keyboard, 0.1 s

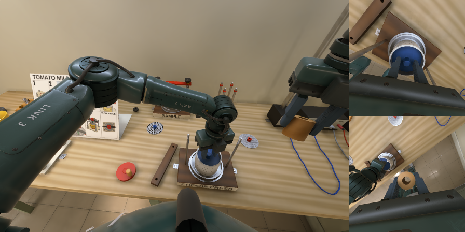R 259 201 197, 0 100 0, 87 0 -49, 39. L 126 435 275, 1 100 0, 97 -1 26, 32. Base. Head 5 42. Camera 546, 0 67 74, 100 0 0

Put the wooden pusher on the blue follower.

R> x5 L> a1 r12 z9
